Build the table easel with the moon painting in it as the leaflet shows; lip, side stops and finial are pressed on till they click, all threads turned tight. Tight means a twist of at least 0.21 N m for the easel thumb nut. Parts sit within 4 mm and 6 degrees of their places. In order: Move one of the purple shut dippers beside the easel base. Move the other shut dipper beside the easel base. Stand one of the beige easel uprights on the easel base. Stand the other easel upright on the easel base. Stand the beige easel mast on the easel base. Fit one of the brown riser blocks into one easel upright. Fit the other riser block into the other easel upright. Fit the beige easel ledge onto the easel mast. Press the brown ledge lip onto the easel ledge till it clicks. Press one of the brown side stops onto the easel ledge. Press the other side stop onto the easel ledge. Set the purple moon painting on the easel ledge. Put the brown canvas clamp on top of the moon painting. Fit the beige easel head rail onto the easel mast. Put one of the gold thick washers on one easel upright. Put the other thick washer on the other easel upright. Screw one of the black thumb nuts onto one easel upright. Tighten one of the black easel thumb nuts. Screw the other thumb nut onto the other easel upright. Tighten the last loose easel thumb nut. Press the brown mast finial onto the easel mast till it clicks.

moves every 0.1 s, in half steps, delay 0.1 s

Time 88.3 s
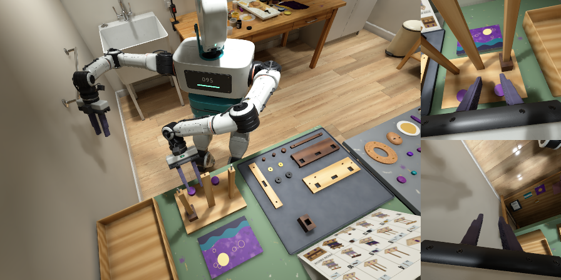C553 R359680398490594467596500472040e366639492 L473702337527577442408502460046e523622361

L614482546507496495500
L619482531505496497500
L622482515504496498500
L622484502504496498500e616474500
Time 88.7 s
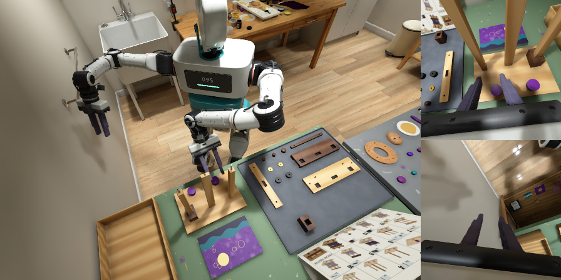C553 R359680398491594467596500472040e366639492 L501698347529578445409505460046e548615356

L621486486e623476511
L619488473504498498500
L616492463
L613496455
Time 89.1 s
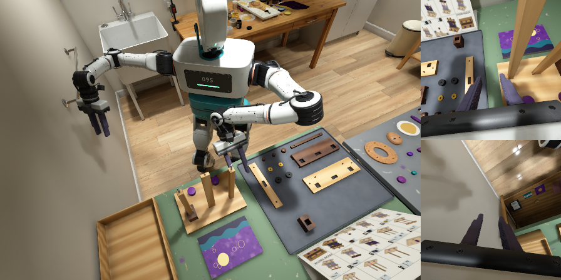C553 R359680398491594467596500472040e366639492 L527694343529580447409506459046e578612360

L608498445498498499500
L603502439497498500500
L600506433496500502500e603542568
L598512429496500502500e591556569
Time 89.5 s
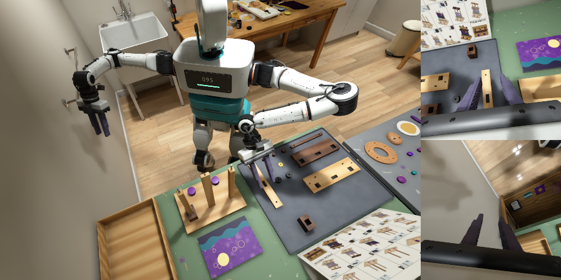C553 R359680398491594467596500472040e366639492 L550694330529579447409505458046e604619374

L597518428494500500500e570554563
L592522424494502500500
L588528423493502502500
L579536430492502501500
